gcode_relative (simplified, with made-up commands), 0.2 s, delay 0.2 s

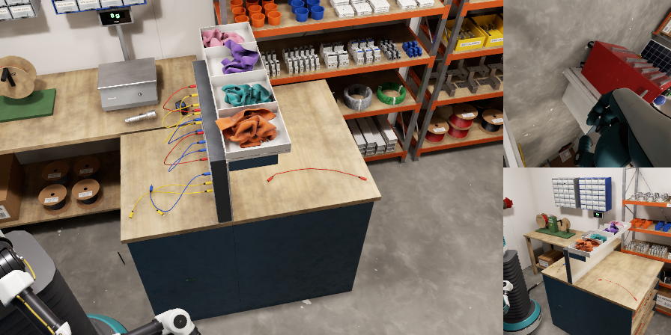R 294 -771 108, -51 -80 -32, 78 -26 -57, 7, tips 18 31 106, 18 63 108, 6 43 74, -10 40 66, -22 39 60. Base. Camera 37 -1274 1691, 46 50 -73, 71 -70 -3

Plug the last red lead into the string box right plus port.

G91 G1 X-0.5 Y-0.7 Z-0.4
M100 (base) 3.3 -11.8 0.8
